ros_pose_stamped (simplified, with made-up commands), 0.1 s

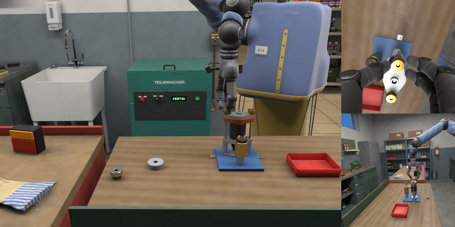R 690 6 211, 0 0 -100, -78 -63 0, 29, tips 0 -26 177, 15 25 178, -15 25 178. Base. Camera 1693 437 578, -78 -53 -34, -56 83 -2
pose: {position: {x: 0.6899, y: 0.0063, z: 0.2107}, orientation: {x: -0.902, y: 0.431, z: 0.000, w: 0.001}}
gripper: {position: 0.0289}
thumb: {thumb_x: 0.0000, thumb_y: -0.0265, thumb_z: 0.1765}
index: {index_x: 0.0152, index_y: 0.0249, index_z: 0.1779}
middle: {middle_x: -0.0152, middle_y: 0.0250, middle_z: 0.1778}
base: {forward: 0.0000, left: 0.0000, turn_left: 0.000}

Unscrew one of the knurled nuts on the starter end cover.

pose: {position: {x: 0.6903, y: 0.0071, z: 0.2108}, orientation: {x: -0.788, y: 0.616, z: 0.000, w: 0.002}}
gripper: {position: 0.0285}
thumb: {thumb_x: 0.0000, thumb_y: -0.0265, thumb_z: 0.1764}
index: {index_x: 0.0152, index_y: 0.0248, index_z: 0.1778}
middle: {middle_x: -0.0152, middle_y: 0.0245, middle_z: 0.1776}
base: {forward: -0.0001, left: 0.0001, turn_left: 0.000}
